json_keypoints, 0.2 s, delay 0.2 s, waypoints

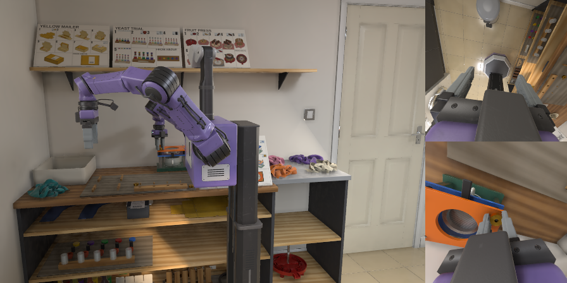R 233 -769 1009, 0 0 -100, 87 49 0, 26. L 499 97 1207, 0 0 -100, 0 -100 0, 94. Base. Camera 273 1319 1417, -18 -97 -17, -98 18 0
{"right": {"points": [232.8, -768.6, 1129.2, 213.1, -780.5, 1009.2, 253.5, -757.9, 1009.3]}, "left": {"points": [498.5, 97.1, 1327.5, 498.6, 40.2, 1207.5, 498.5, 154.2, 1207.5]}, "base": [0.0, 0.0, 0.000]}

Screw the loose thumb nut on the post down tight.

{"right": {"points": [234.8, -769.4, 1129.7, 216.6, -791.8, 1009.8, 251.7, -746.4, 1009.7]}, "left": {"points": [499.4, 97.7, 1327.8, 499.5, 40.8, 1207.8, 499.5, 154.8, 1207.8]}, "base": [0.3, 0.1, -0.001]}
